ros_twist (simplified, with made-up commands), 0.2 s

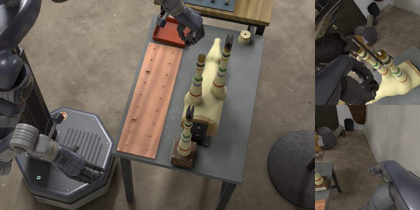R 351 -337 443, 25 43 -87, 87 -50 0, 96, tips 15 -12 123, 21 106 124, 4 106 125, -13 107 122, -28 104 102. L 564 179 479, 0 0 -100, -100 -1 0, 20, tips 15 -28 125, 24 -63 126, 6 -63 125, -10 -43 56, -22 -42 51. Base. Camera 685 -826 1847, -11 46 -88, 97 25 1

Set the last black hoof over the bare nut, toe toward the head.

right_twist: {linear: {x: 0.000, y: 0.000, z: 0.000}, angular: {x: 0.00, y: 0.00, z: 0.00}}
right_gripper: {position: 0.096}
right_thumb: {thumb_x: 0.000, thumb_y: 0.000, thumb_z: 0.000}
right_index: {index_x: 0.000, index_y: 0.000, index_z: 0.000}
right_middle: {middle_x: 0.000, middle_y: 0.000, middle_z: 0.000}
right_ring: {ring_x: 0.000, ring_y: 0.000, ring_z: 0.000}
right_little: {little_x: 0.000, little_y: 0.000, little_z: 0.000}
left_twist: {linear: {x: 0.113, y: -0.109, z: 0.144}, angular: {x: 0.00, y: 0.00, z: 0.00}}
left_gripper: {position: 0.005}
left_thumb: {thumb_x: 0.000, thumb_y: 0.000, thumb_z: 0.000}
left_index: {index_x: 0.000, index_y: 0.000, index_z: 0.000}
left_middle: {middle_x: 0.000, middle_y: 0.000, middle_z: 0.000}
left_ring: {ring_x: 0.000, ring_y: 0.000, ring_z: 0.000}
left_little: {little_x: 0.000, little_y: 0.000, little_z: 0.000}
cmd_vel: {linear: {x: 0.000, y: 0.000}, angular: {z: 0.00}}
